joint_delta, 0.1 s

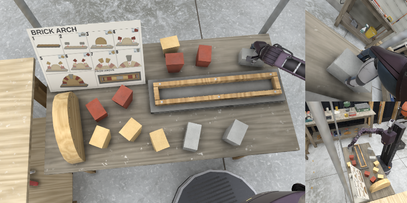R joints 90 44 -110 72 60 -52 69, 640 -309 807, 0 0 -100, 91 -42 0, 49, tips 14 5 105, 17 67 105, 3 67 105, -11 67 102, -23 70 92. Torso joints 567. Base. Camera 252 305 1873, 30 -11 -95, -34 -94 0

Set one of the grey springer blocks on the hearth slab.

R550519490540525472485485t502543488i500475493m500487496r500494499l500499500
